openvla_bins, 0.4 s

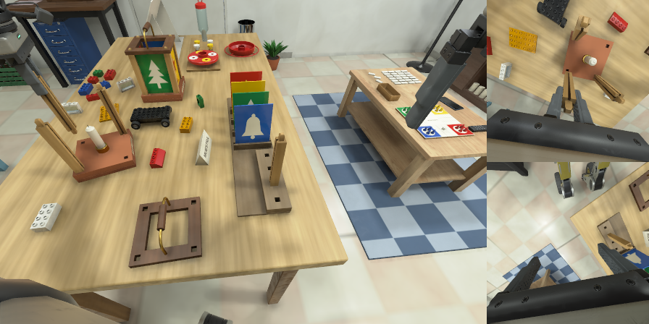R 254 -40 235, 0 67 74, -96 -21 18, 110. L -484 -180 520, 1 67 74, 39 68 -62, 20. Base. Head 16 48. Camera 1259, 0 -67 -74

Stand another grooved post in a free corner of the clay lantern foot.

128 128 128 128 128 128 255 127 136 137 129 127 129 27 128 128 128 128 128
